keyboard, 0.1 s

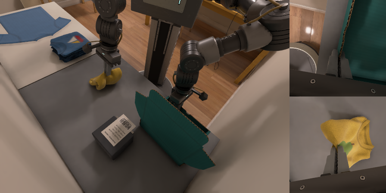R -121 502 470, -12 99 -12, -69 0 72, 3. L 221 582 347, 12 98 -13, -72 0 -69, 3. Base. Camera 625, 8 82 57, 99 -10 0

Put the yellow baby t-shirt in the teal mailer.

R> x2 L> z2
